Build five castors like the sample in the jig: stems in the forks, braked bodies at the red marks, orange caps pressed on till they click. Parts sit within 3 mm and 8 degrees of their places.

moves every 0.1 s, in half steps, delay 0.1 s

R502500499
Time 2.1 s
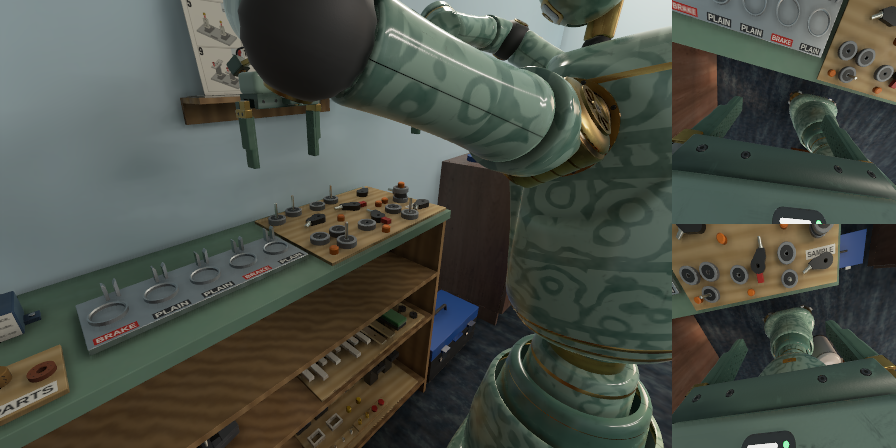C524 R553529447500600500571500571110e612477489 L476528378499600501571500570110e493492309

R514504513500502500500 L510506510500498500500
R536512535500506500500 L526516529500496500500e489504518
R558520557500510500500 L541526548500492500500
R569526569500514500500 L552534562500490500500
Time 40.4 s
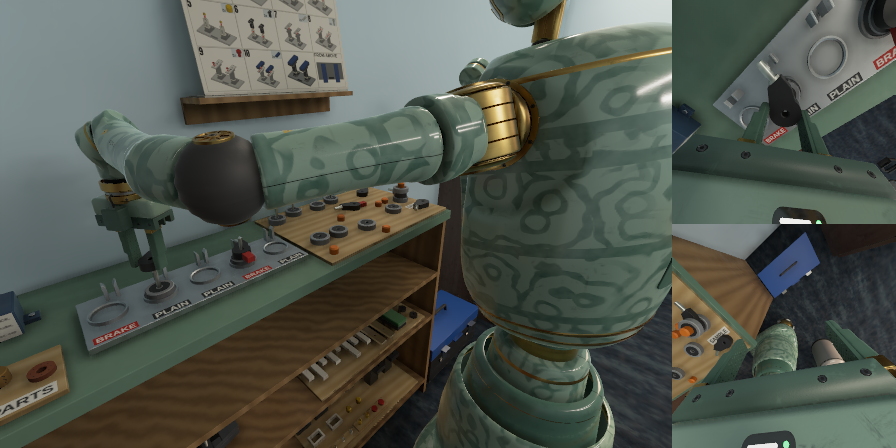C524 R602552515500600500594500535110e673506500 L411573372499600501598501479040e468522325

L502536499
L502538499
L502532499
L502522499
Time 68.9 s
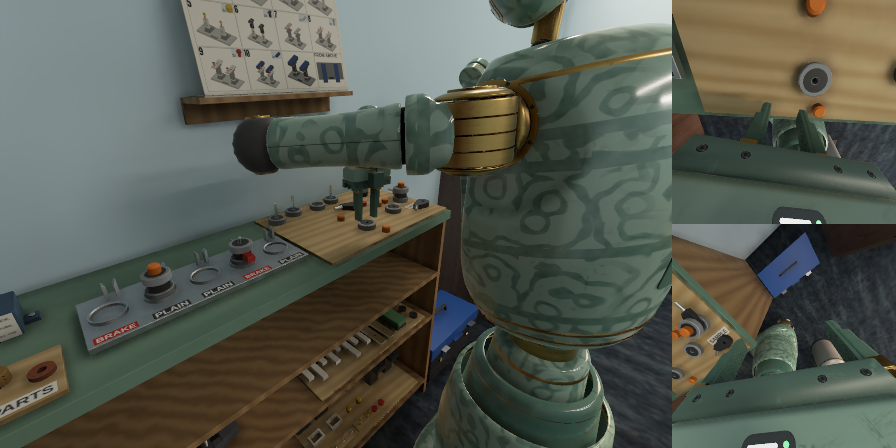C524 R602552515500600500594500535110e673506500 L517578433499600499584501554036e466523378

L561524536
L535528520
L515518507
L504506502
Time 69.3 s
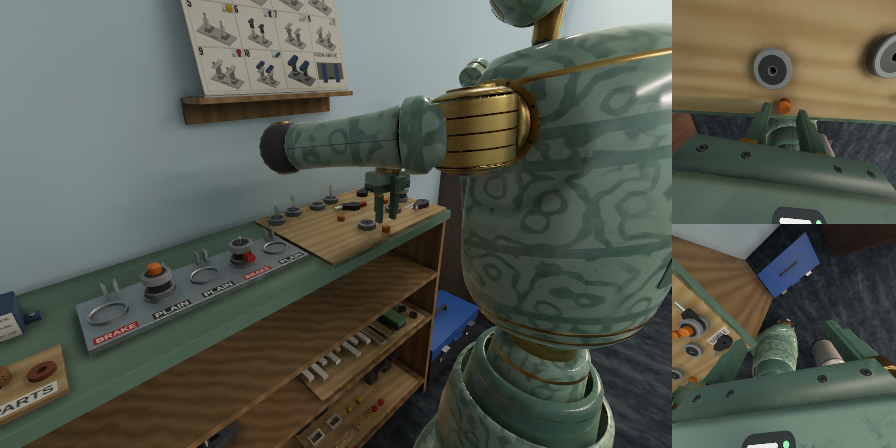C524 R602552515500600500594500535110e673506500 L528583440499600499585501553036e473527392

hold
hold
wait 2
L499498498
L498498497
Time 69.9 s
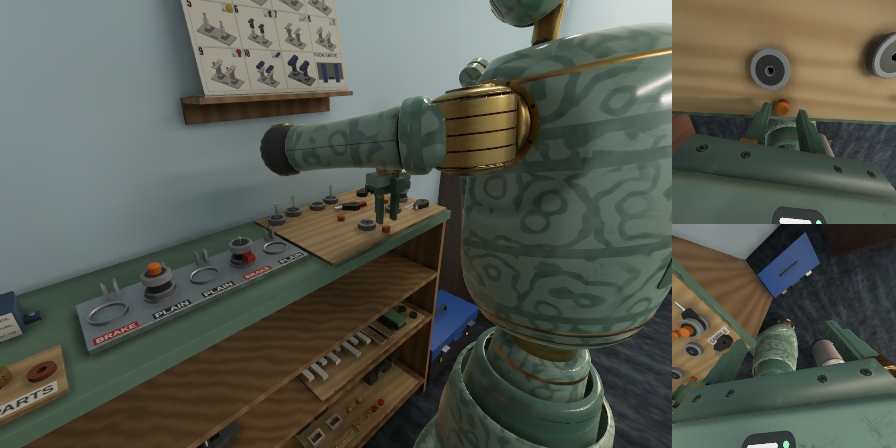C524 R602552515500600500594500535110e673506500 L528583440500600500585500553036e473527393

hold
hold
hold
L501516497
L501530497
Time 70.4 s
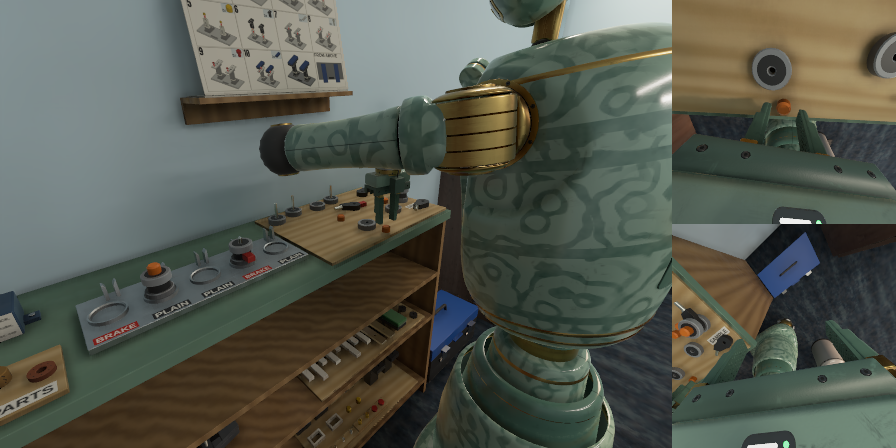C524 R602552515500600500594500535110e673506500 L528583440500600500585500553036e473527392

L501530497
L501520497
L501508497
hold
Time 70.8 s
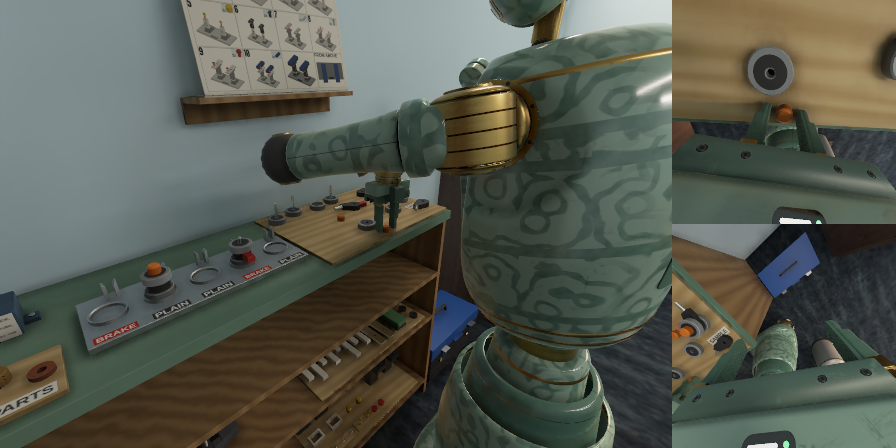C524 R602552515500600500594500535110e673506500 L528589439500600500584500553036e474532391

hold
L500500500500500500464
hold
hold
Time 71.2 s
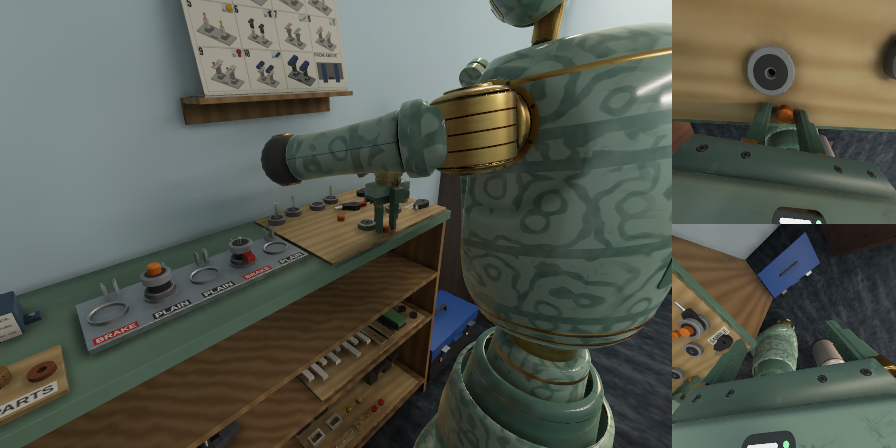C524 R602552515500600500594500535110e673506500 L528589439500600500584500553021e474532391

hold
L502496499
L500474500
L492454496
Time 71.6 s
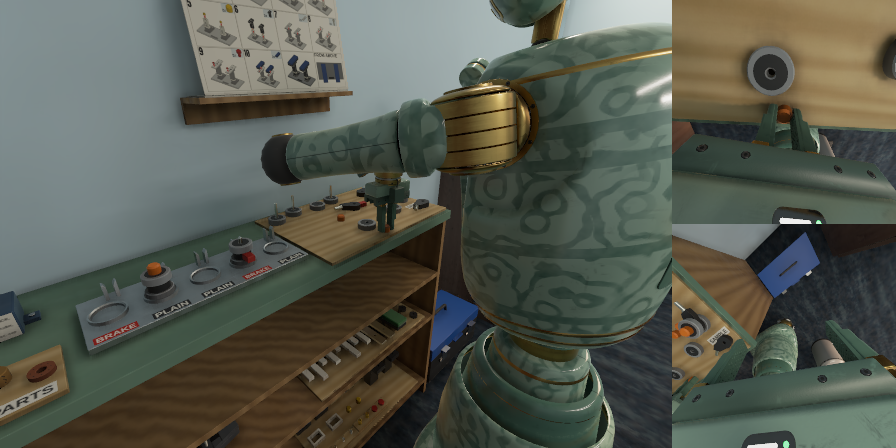C524 R602552515500600500594500535110e673506500 L528589439500600500585500553020e474532391

L464450483
L434458470e467476438
L416464463e463484418
L411470459e467484413
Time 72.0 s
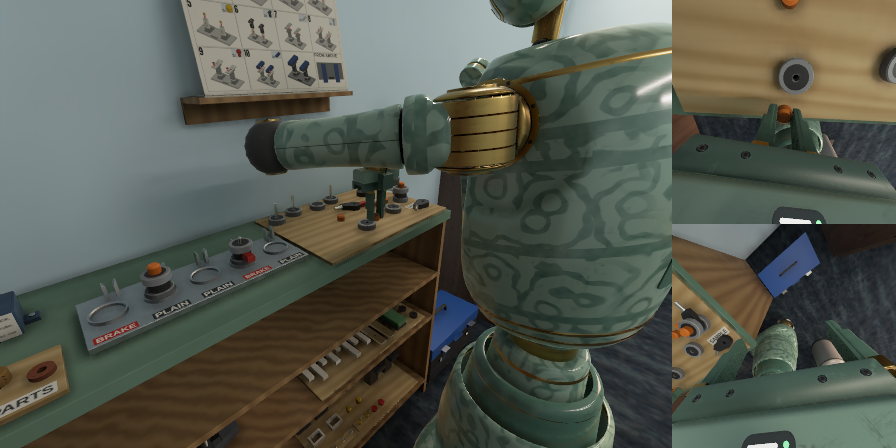C524 R602552515500600500594500535110e673506500 L518579435500600500585500553020e469525384

L411470459e474482413
L411470459e482484413
L410472457
L409478456
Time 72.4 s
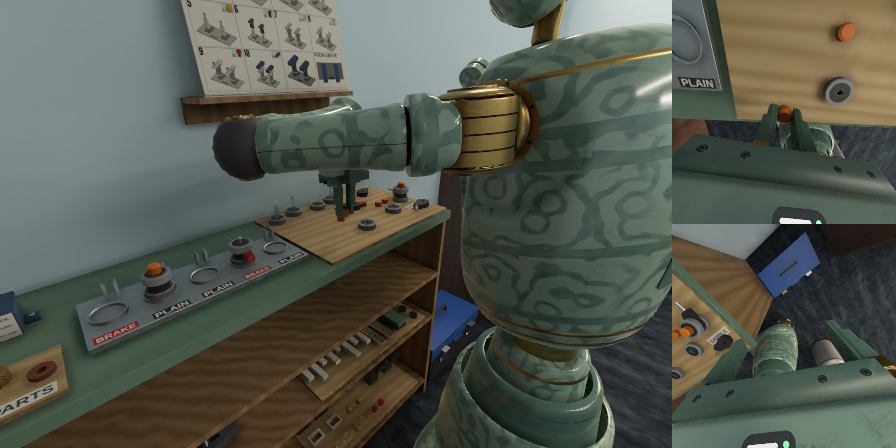C524 R602552515500600500594500535110e673506500 L498572426500600500585500553020e463521365

L407482457
L408486458
L408492458
L407498457
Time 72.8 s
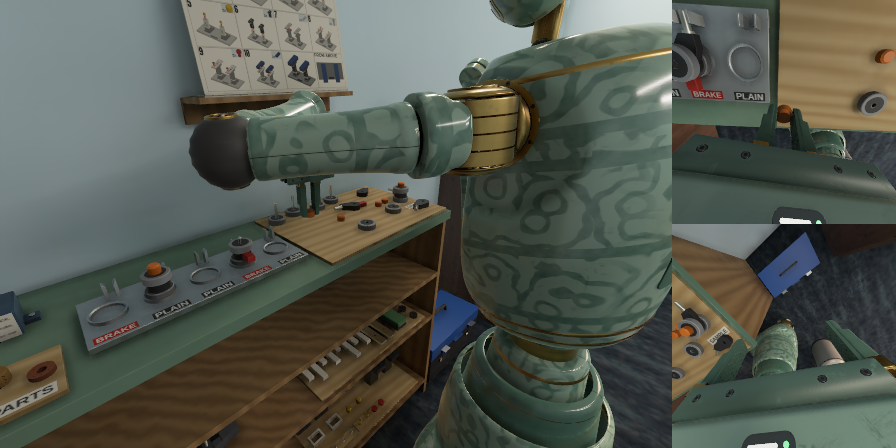C524 R602552515500600500594500535110e673506500 L478568417500600500585500553020e462519348

L407500457
L407502457
L407502457
L411502459
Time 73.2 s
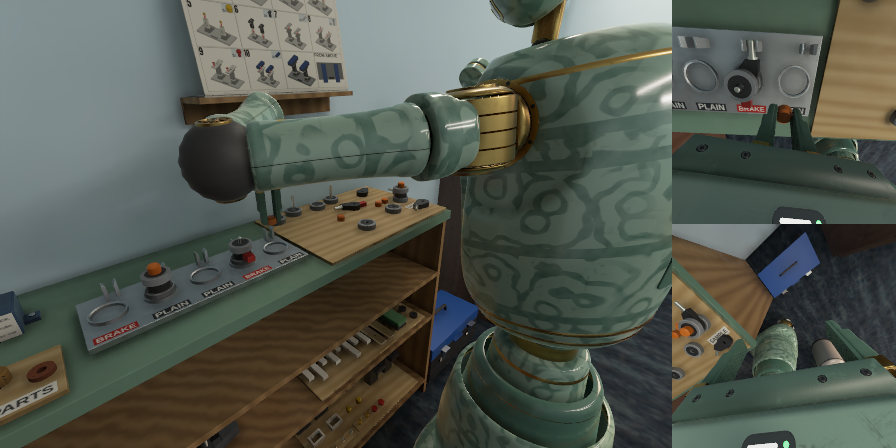C524 R602552515500600500594500535110e673506500 L457569408500600500585500553020e464520336

L431508467498500501500
L453514477
L476510490
hold
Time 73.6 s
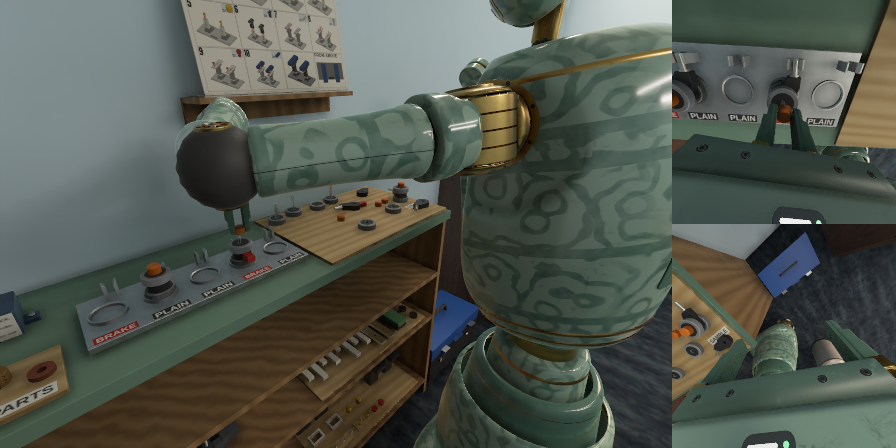C524 R602552515500600500594500535110e673506500 L444571402500600500585500553020e465521332

hold
hold
hold
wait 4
L503504501503500501500
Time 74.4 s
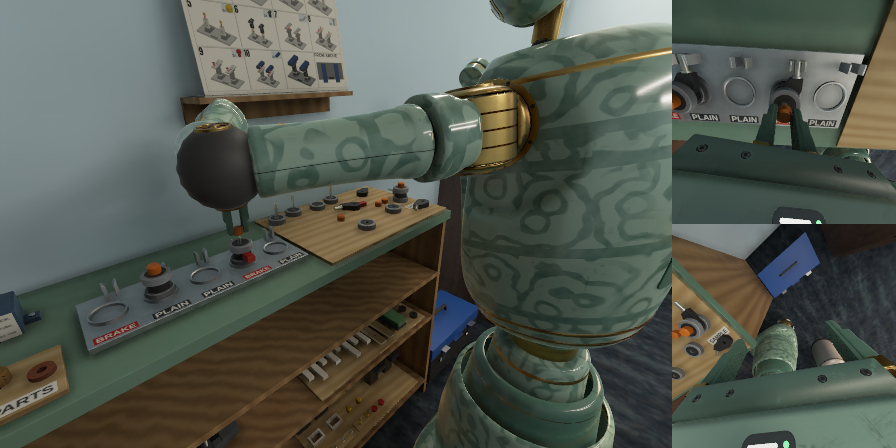C524 R602552515500600500594500535110e673506500 L443571402500600500585500553020e465521332

L504508499
L502512499
L499516498
L502518499
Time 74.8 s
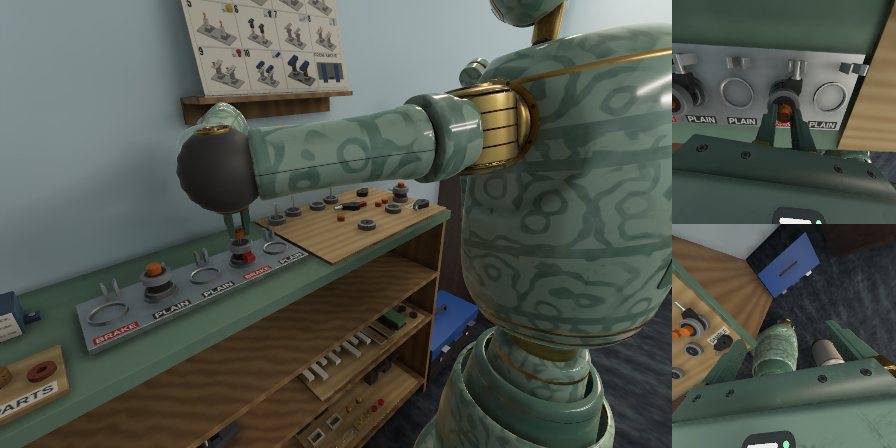C524 R602552514500600500594500535110e673506500 L444573402499600501585500553020e466521332

L502514499501500502516
L500508500
hold
hold
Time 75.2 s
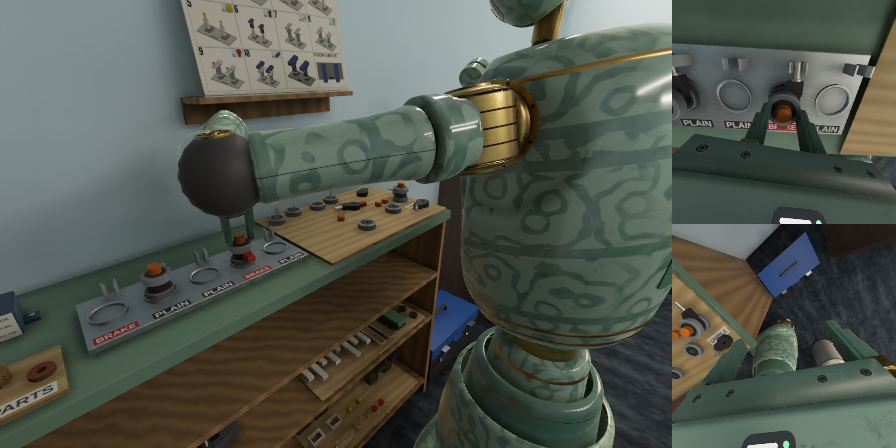C524 R602552514500600500594500535110e673506500 L444576402499600501585500553036e466522331

L501496497
L502482499499500498500
L502468499
L500474500
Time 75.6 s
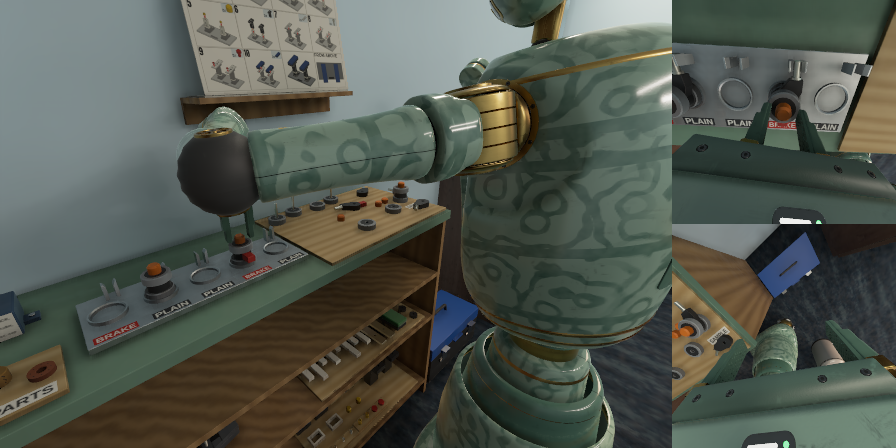C524 R602552514500600500594500535110e673506500 L444573402500600501585500553036e466522331

L500488500499500498500
L500496500
hold
L502498499
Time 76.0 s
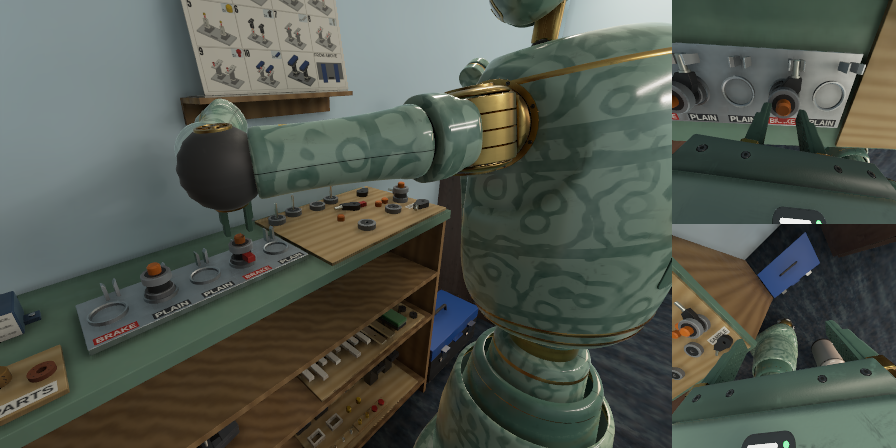C524 R602552515500600500594500535110e673506500 L444571402500600500585500553036e465521332

L502498499500500500464
hold
hold
hold
hold
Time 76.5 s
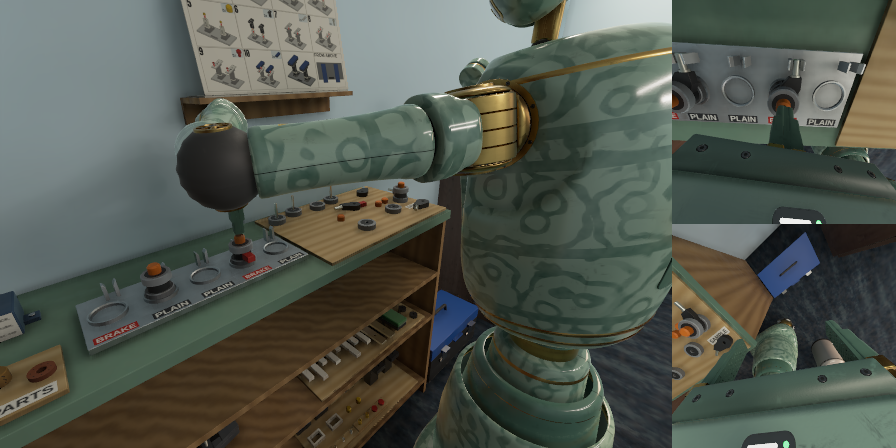C524 R602552515500600500594500535110e673506500 L444571402500600500585500553000e465521332

L500506500
L500512500
L502514499
L502514499
L501520497
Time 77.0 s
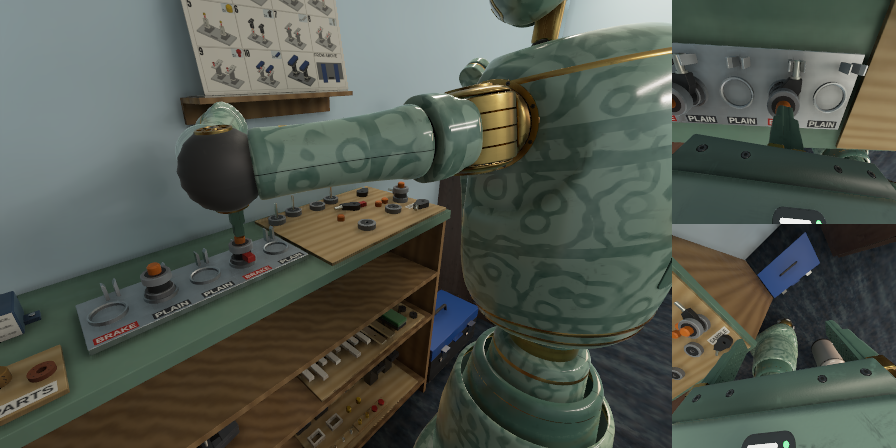C524 R602552515500600500594500535110e673506500 L444572402500600500585500553000e465521332

L501524497
hold
hold
L502502499
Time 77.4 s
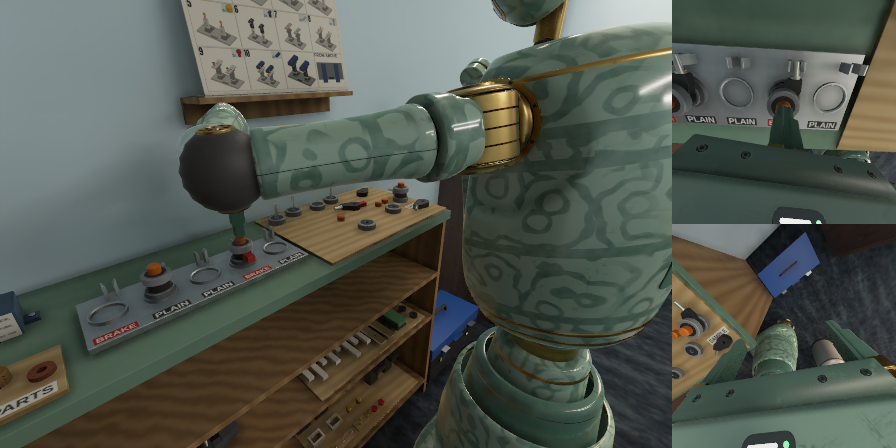C524 R603552514500600500594500535110e673506500 L444573402500600501585500553000e466522332

L500484500500500500500
L501468502
L503464501
L502480499
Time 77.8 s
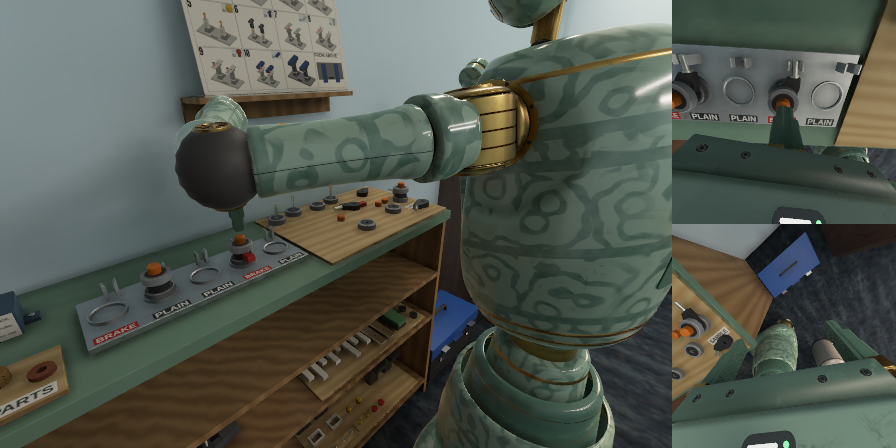C524 R602552514500600500594500535110e673506500 L444568402499600501585500553000e465521332

hold
L499498498
hold
hold
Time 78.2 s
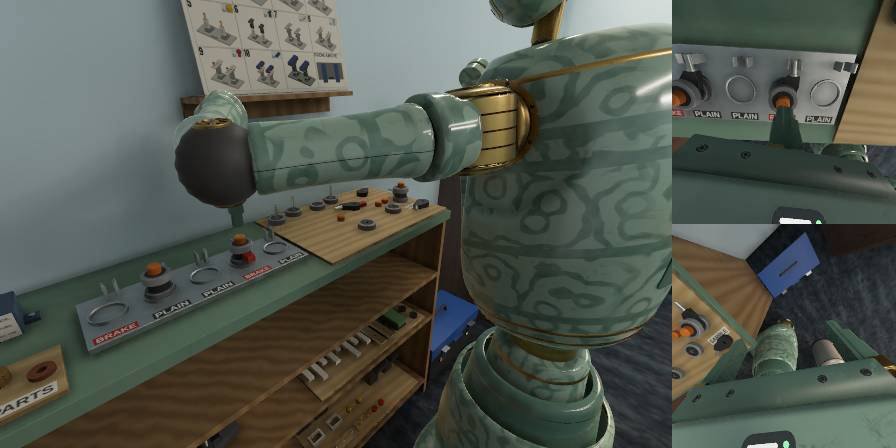C524 R602552515500600500594500535110e673506500 L444567402500600501585500553000e465520332

L501500494 B500500498
L501500487500498500500 B501500496
L502498479500496500500 B503500493
L502500472500496500500 B504500489
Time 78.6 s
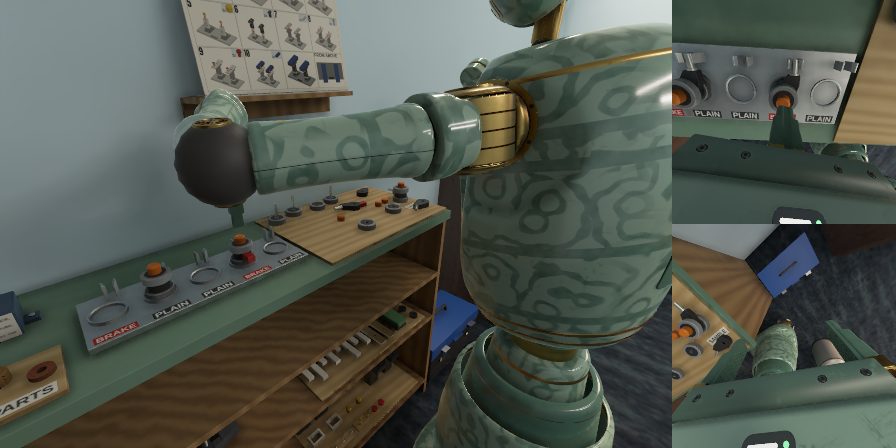C524 R603552515500600500594500534110e674506500 L444567402500600501584500554000e465520332

L503500466500494500500 B504500486
L502498459500494500500 B504500485
L503498453500494500500 B505501483
L503500448500492500500 B506501480
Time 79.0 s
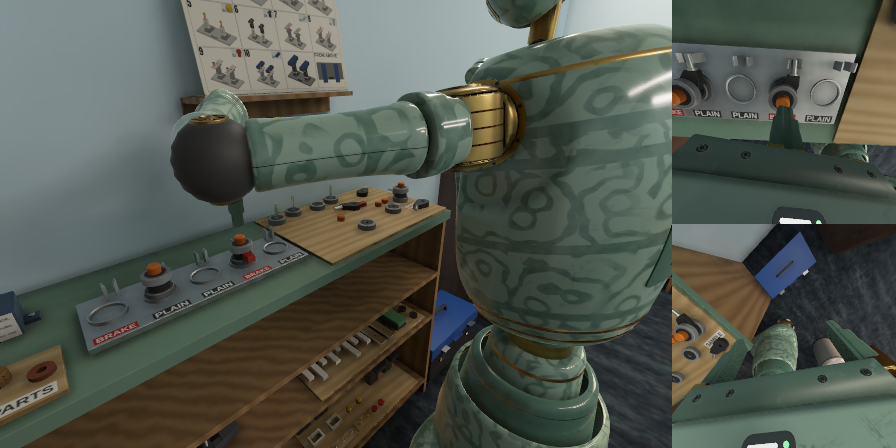C524 R608552516500600500595500530110e677506498 L444567402499600501585500553000e465519331

L503500445500490500500 B507500479
L505498445500492500500 B507500478
L505498444499492498500 B507500478
L503500442499492498500 B507500478
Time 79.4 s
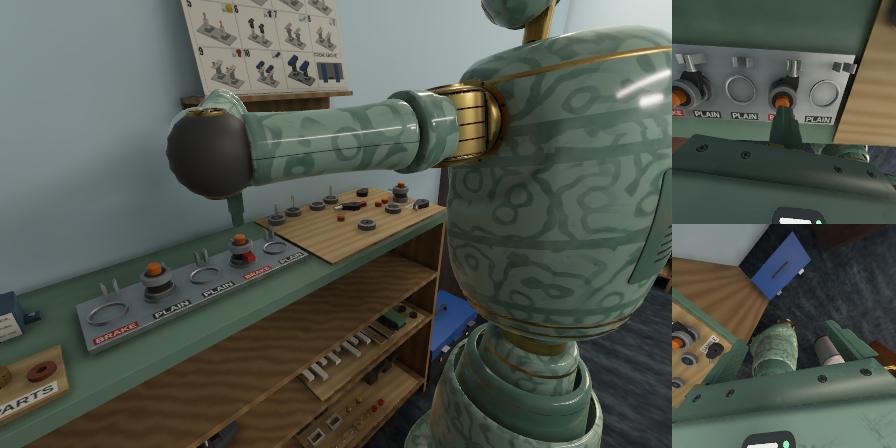C524 R615552517500600500597500524110e683506495 L444567402499600501585500553000e464517331

L502500442500492500500 B506500478
L504498445500492500500 B506501479
L504496449500492500500 B506501480
L502498453500492500500 B506500482
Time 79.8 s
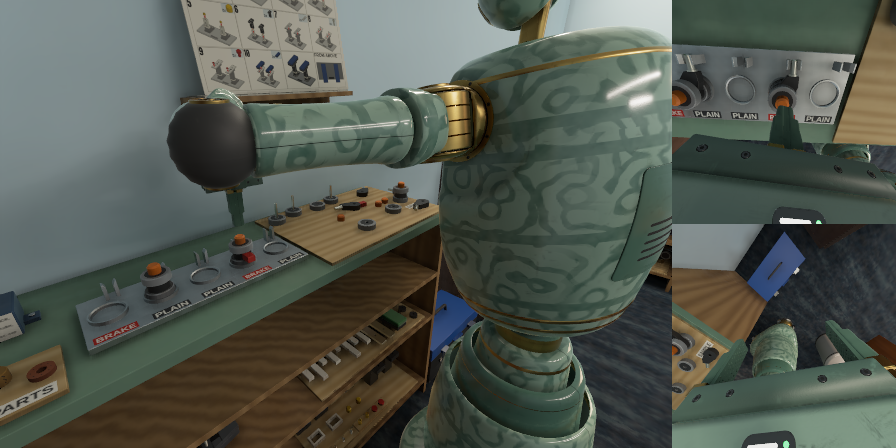C524 R622552518500600500598500517110e688506491 L444567402499600501585500553000e465515332

L501500459499494499500 B505500484
L502500466499494499500 B504500487
L502500472500496500500 B503500489
L502500477500498500500 B502500492
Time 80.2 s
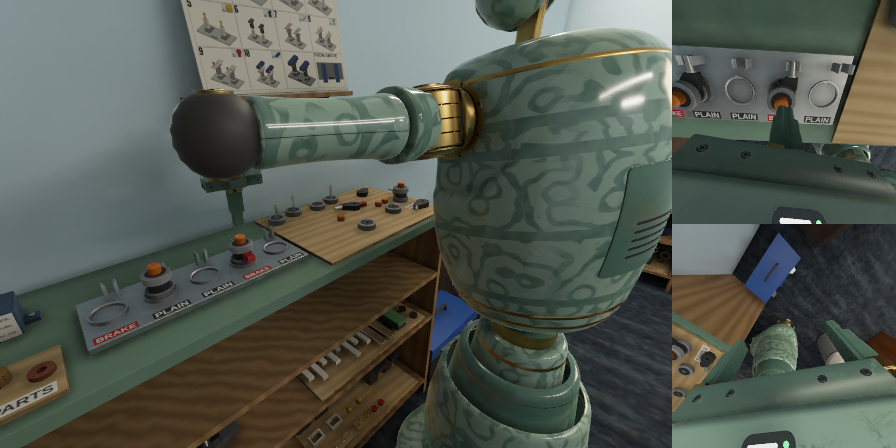C524 R628552519500600500599500513110e692506488 L444567403500600501585500553000e465512333

L501498487500498500500 B502500495
hold
L501500499
L501500499
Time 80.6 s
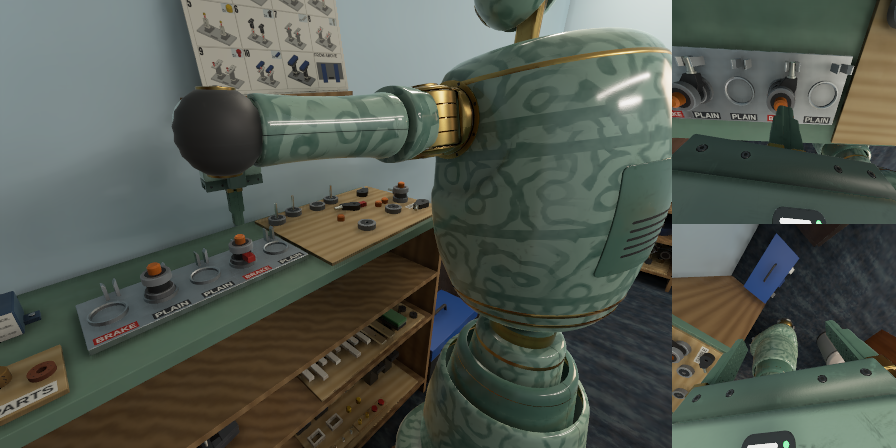C524 R629552519500600500599500511110e694506488 L444567403500600501585500553000e466512333

hold
hold
hold
L511500526504500504540
L523502558509500505540
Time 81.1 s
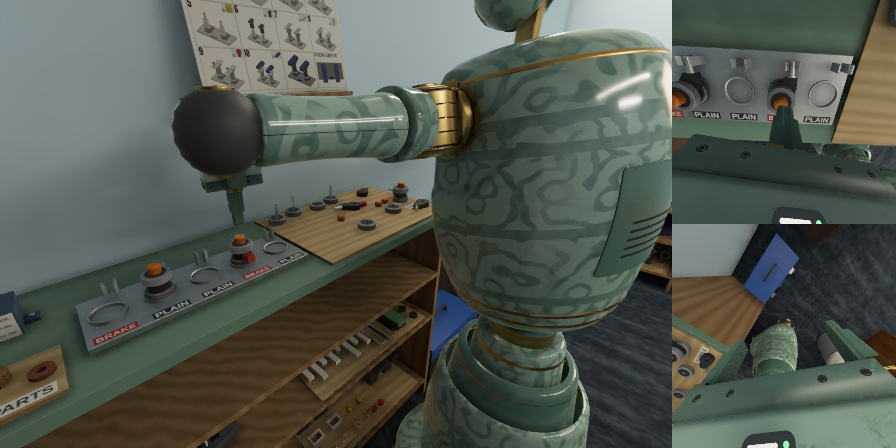C524 R629552519500600500599500511110e694506488 L444567403500600501585500553000e466512333

L532506582512500508528
L534508594513500509500
L528510600516500509500
L520512604518500510500
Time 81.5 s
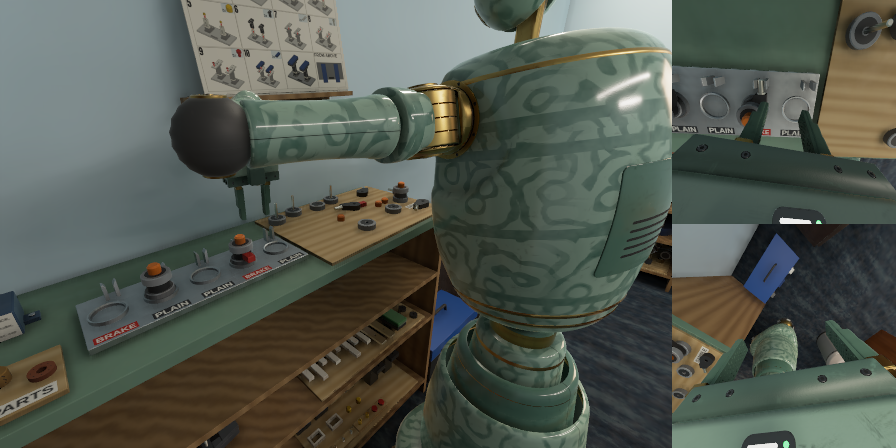C524 R629552519500600500599500511110e694506488 L450568419494599509585500553043e460514342

L512516604516500512500
L503520605515500510500
L495524605516500509500
L490526598516500509500e488522570
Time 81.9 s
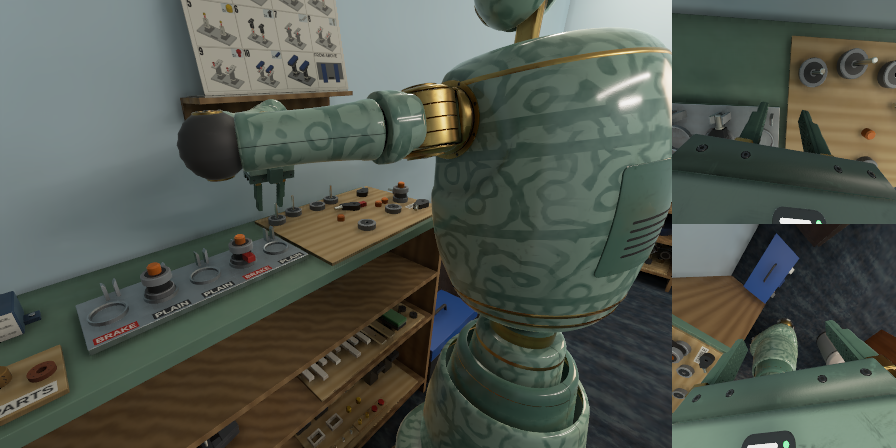C524 R629552519500600500599500511110e694506488 L453572442487597520585500553043e454520359

L490530571512500508500
L492530542507500507500
L497520516
L497506503
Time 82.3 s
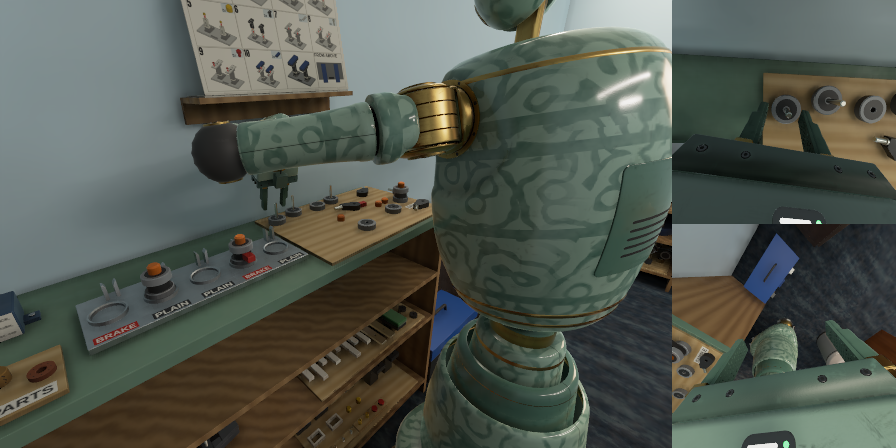C524 R629552519500600500599500511110e694506488 L452578459482594528584500554043e453524371

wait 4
L500500497
hold
hold
L499498499
hold
hold
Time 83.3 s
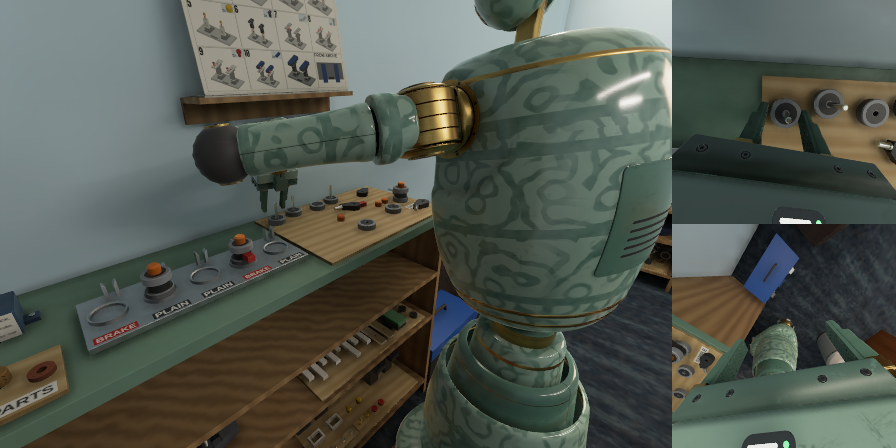C524 R629552519500600500599500511110e694506488 L451579459481594528584500554043e453525371

L506508503
L510516504
L507516501
L503512500
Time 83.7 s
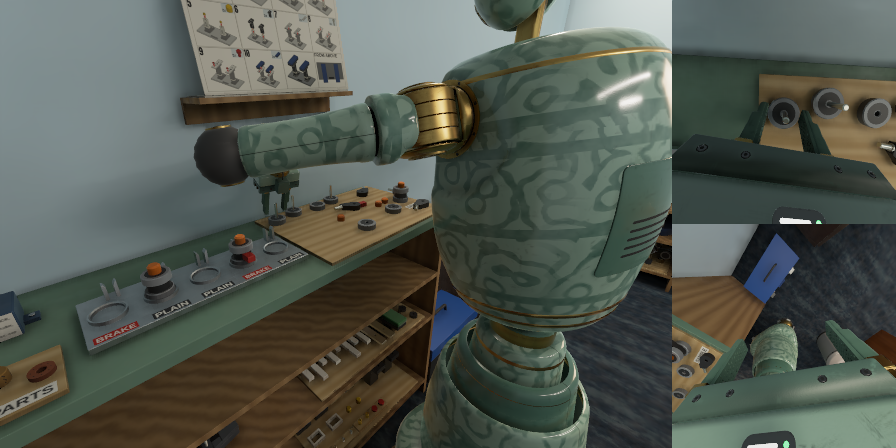C524 R629552519500600500599500511110e694506488 L452581459482594528584500554043e453525371

hold
L500502500
hold
L500498500500500500460
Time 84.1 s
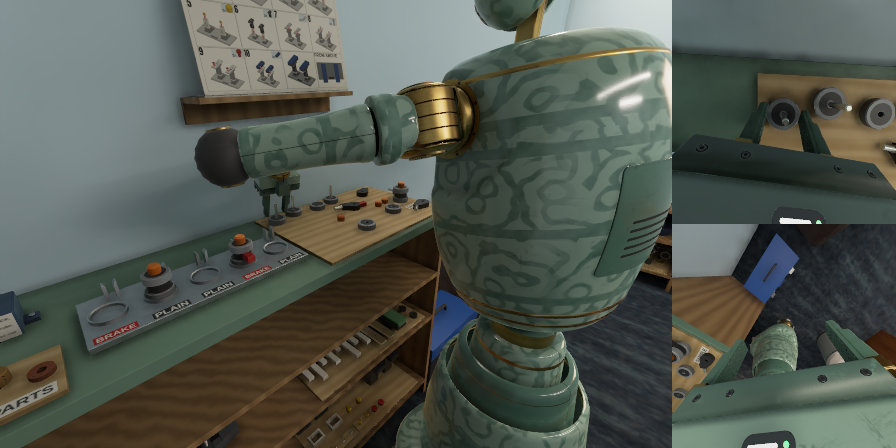C524 R629552519500600500599500511110e694506488 L452583460481594528584500554043e453526372

L501498499500500500460
L501498499500500500474
hold
L499486499
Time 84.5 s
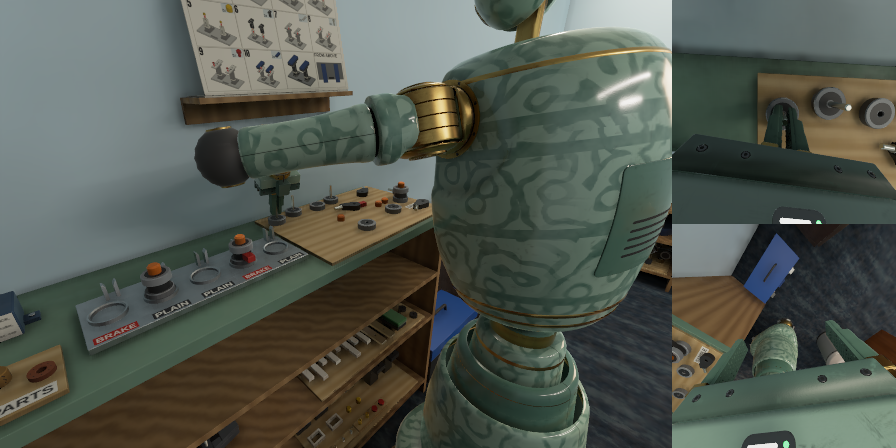C524 R629552519500600500599500511110e694506488 L452583459482594528584500554007e453526372

L497462497
L489450479501500501500
L473456446
L459466420504498501500
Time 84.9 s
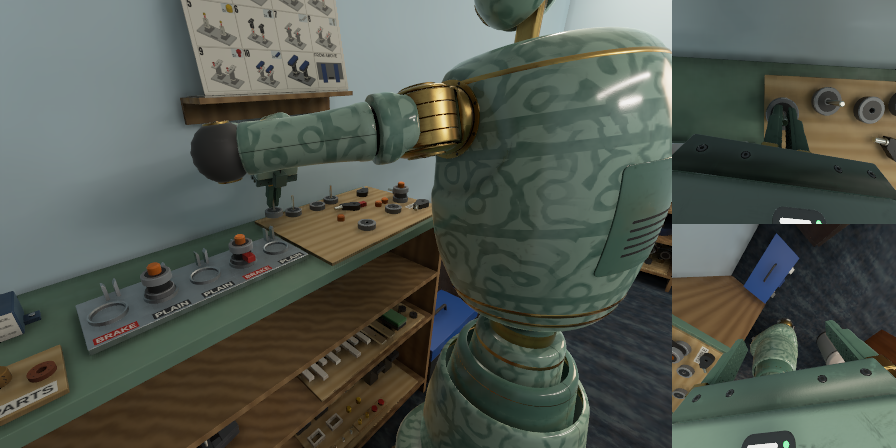C524 R629552519500600500599500511110e694506488 L450575456481594529585501553007e453524369

L452470412
L451474411501500501500
L451474411501500501500
L452474409503500503500
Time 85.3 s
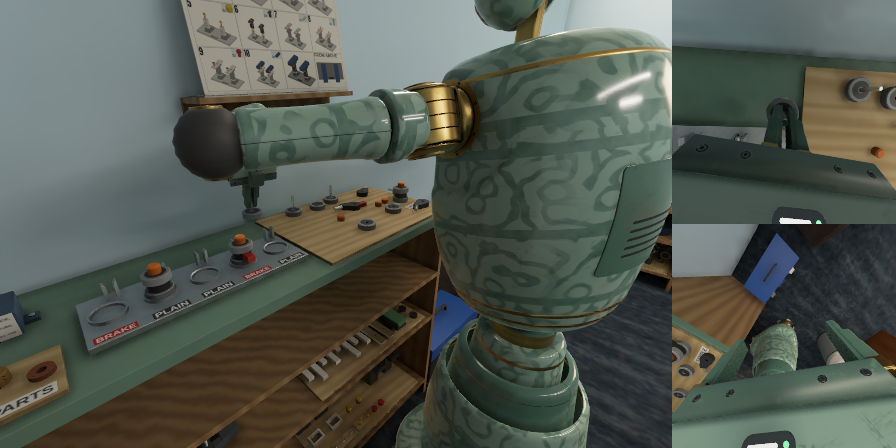C524 R629552519500600500599500511110e694506488 L440569437480593531584500554007e457517350

L452474409
L451476411501500501500e543482431
L451478411504500501500
L452482409
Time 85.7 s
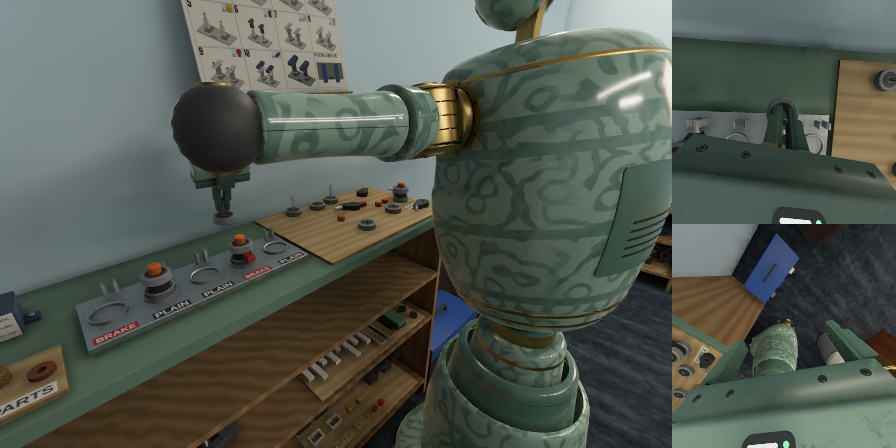C524 R629552519500600500599500511110e694506488 L429564418479592534584500554007e466511333

L451488408501500501500
L451492408503500503500
L451496408e533504466
L451498408501500501500
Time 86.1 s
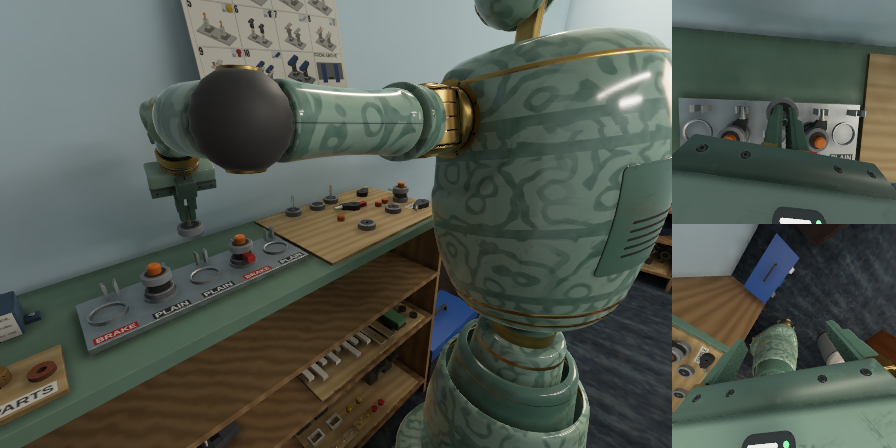C524 R629552519500600500599500511110e694506488 L418561397478591536584500554007e475508322

L452500409503500503500
L452500409
L451500408500500503500
L451500408503500503500e504516496
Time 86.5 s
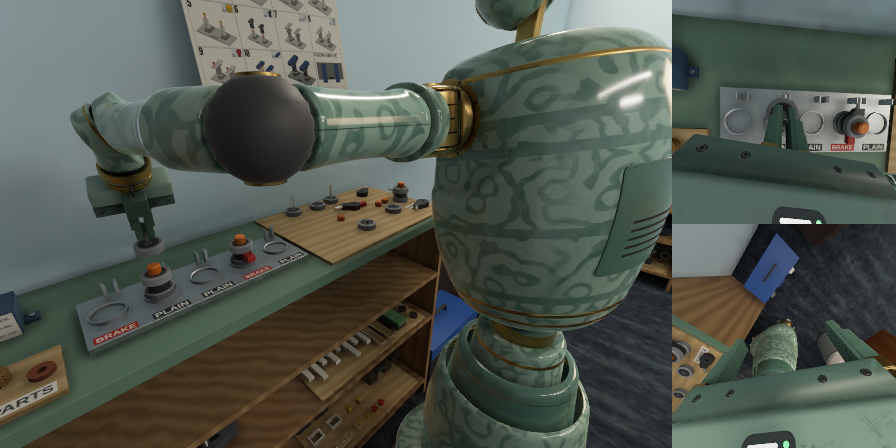C524 R629552519500600500599500511110e694506488 L407561377477590538584499554007e481509317

L451500408e500520500
L460512424
L476532455500498503500
L489546479
